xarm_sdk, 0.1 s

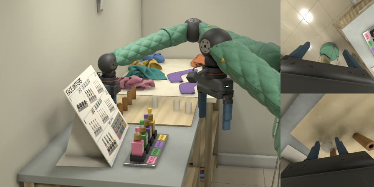R 870 -172 37, 0 0 -100, -45 -89 0, 50. L 395 518 236, 0 0 -100, 57 -82 0, 110. Camera 371 1767 642, 18 -95 -26, -98 -18 -1
right.set_servo_cartesian([870.0, -171.5, 37.3, 179.9, 0.0, -26.6])
right.set_gripper_position(384)
left.set_servo_cartesian([394.8, 517.6, 235.6, 180.0, 0.0, 34.5])
left.set_gripper_position(850)

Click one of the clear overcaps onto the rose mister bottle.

right.set_servo_cartesian([870.4, -171.8, 37.1, 179.8, 0.0, -26.6])
right.set_gripper_position(89)
left.set_servo_cartesian([394.9, 517.4, 235.8, 180.0, 0.0, 34.5])
